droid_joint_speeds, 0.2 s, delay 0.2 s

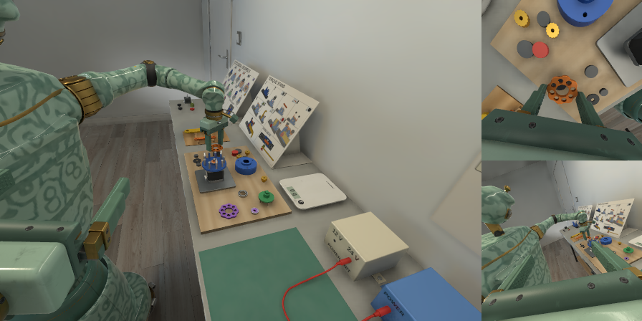R joints 60 60 -24 118 -52 77 -65, 394 -152 1156, -20 98 -8, 97 19 -13, 110. L joints 115 81 -108 107 -121 101 -38, 446 449 879, 0 0 -100, -53 -85 0, 58. Torso joints 235. Camera 599 -321 1322, -5 83 -55, 100 9 5

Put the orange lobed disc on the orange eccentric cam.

[0.00, 0.00, 0.00, 0.00, 0.00, 0.00, 0.00, 0.00, 0.02, -0.41, 0.35, 0.15, 0.06, 0.39, 0.93, 0.57, 0.001]
